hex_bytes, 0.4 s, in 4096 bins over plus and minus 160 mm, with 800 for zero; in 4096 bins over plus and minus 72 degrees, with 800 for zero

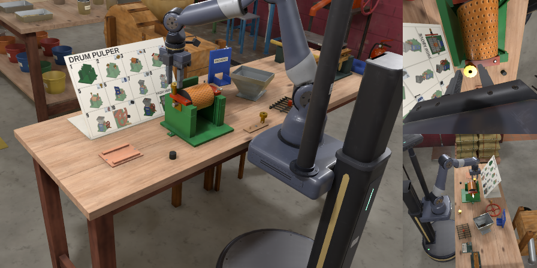R -61 588 1338, 1 100 0, 76 0 -65, 39. Base. Camera 775, 3 51 86, 100 -6 0

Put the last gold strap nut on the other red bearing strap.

8087FC7DF800800800A5E800800800
